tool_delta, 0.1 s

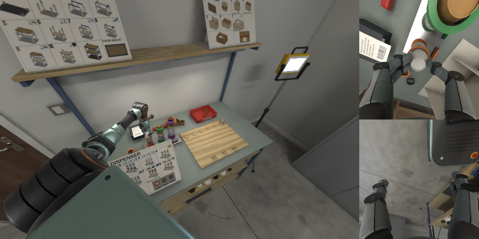R 241 1058 -225, 11 99 9, -79 4 61, 126, tips 0 -75 146, 12 74 147, -12 74 147. L -236 681 573, 0 100 0, 77 0 -64, 27, tips 0 22 146, 12 -21 147, -12 -22 147. Base. Head 35 43. Camera 1699, 0 69 73, 100 0 0

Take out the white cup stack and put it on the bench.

R500500500i500500500 L500500501500500500483t500492496i500506498m500506497 B500500500 E499500
